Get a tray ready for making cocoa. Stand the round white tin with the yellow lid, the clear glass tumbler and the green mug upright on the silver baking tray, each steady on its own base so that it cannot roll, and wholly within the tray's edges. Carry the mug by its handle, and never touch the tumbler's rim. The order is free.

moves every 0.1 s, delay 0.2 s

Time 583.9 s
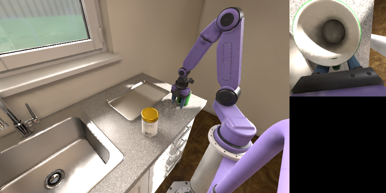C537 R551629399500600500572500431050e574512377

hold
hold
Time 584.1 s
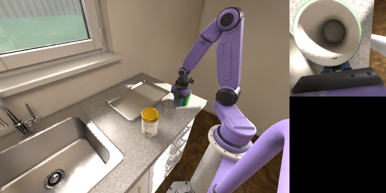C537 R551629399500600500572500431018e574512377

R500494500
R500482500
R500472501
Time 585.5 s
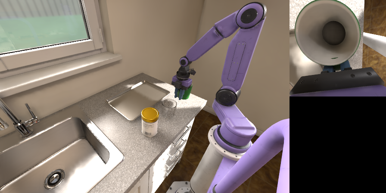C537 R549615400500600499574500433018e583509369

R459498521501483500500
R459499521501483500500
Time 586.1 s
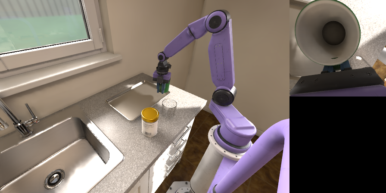C537 R523614413501600499594499465018e564515381

R471510515501490501500
R481517510501494500500
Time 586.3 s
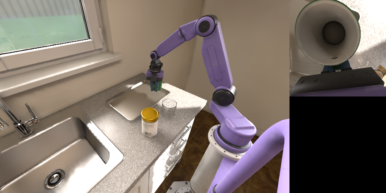C537 R516614417501600499596498473018e557519385

R490521506501497500500
R497522502
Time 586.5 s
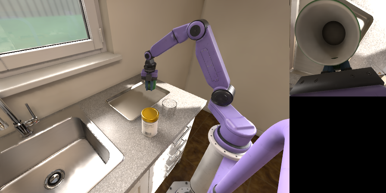C537 R507617422501600499599499484018e551523388

R500518500
R500513500
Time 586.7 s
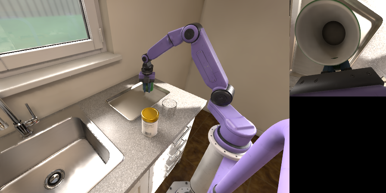C537 R504621423501600499599499487018e548526390

R500509501
R501505500
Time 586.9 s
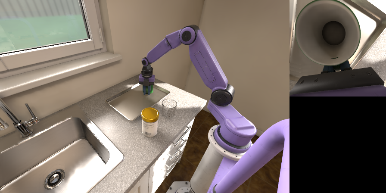C537 R504626423501600499599499487018e546528391

R501503499
hold
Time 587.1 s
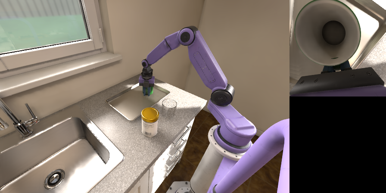C537 R504628423501600500599499487018e545529392

hold
R500499500
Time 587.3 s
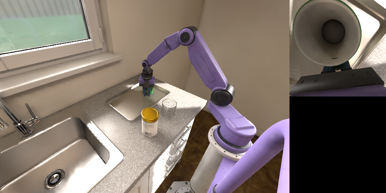C537 R504628423501600500599499487018e545529392

hold
R500499500501500500500
hold
R500500500500500500540
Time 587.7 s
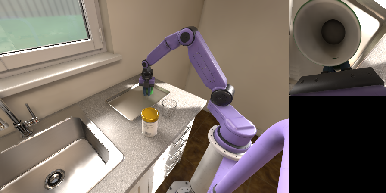C537 R504628423501600500599499487018e545529392

R500500500500500500540
R500500501500500500540
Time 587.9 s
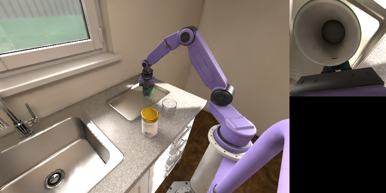C537 R504628423501600500599499487018e545528391

R500500501500500500540
R500500500500500500540
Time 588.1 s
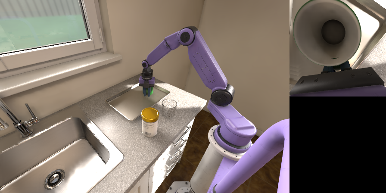C537 R504628423501600500599499487032e545529392

R500500500500500500536
hold
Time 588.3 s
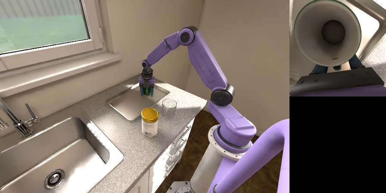C537 R504628423501600500599499487058e545529392

hold
hold
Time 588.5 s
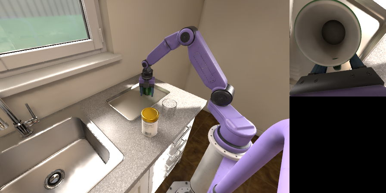C537 R504628423501600500599499487078e545529392

hold
R500495499
R500481500500500501500
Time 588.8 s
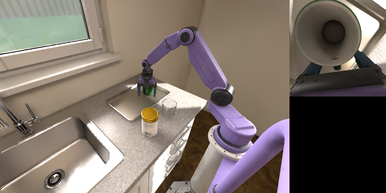C537 R504628423501600500599499487094e545529392

R500467500
R500456499
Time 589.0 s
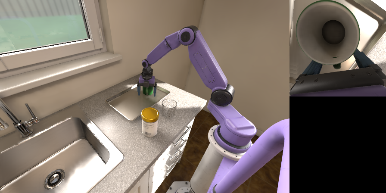C537 R504626423501600500599499487094e546528391

R500451493503500500500
R501452485509499499500
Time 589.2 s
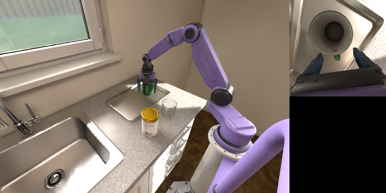C537 R504618423500600500599500487094e549525389

R501456476514499498500
R501460471516499497500
